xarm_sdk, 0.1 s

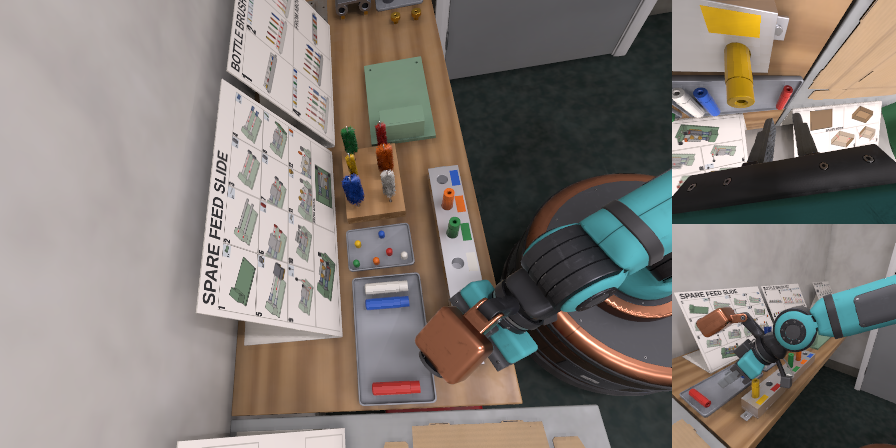R 637 86 96, 72 14 -68, -16 99 4, 25. Camera 709 144 731, 3 -46 -89, -94 29 -18
arm.set_servo_cartesian([636.9, 86.3, 96.1, 176.8, 46.8, -173.2])
arm.set_gripper_position(194)

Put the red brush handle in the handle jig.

arm.set_servo_cartesian([654.3, 95.5, 86.2, 181.1, 44.8, -177.6])
